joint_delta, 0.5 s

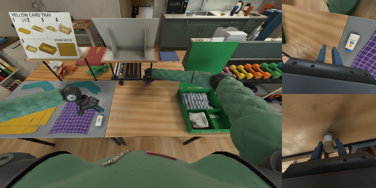R joints 67 30 -93 88 49 -66 69, 864 -72 30, 37 0 -93, 0 100 0, 41. L joints 33 80 -58 140 80 -59 54, 442 281 180, 0 -43 -90, 0 90 -43, 20. Torso joints 831. Base. Head 0 52. Camera 138 4 763, 61 0 -79, 0 -100 0

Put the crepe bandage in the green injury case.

R499501500502495501503494 B500500500 E500499
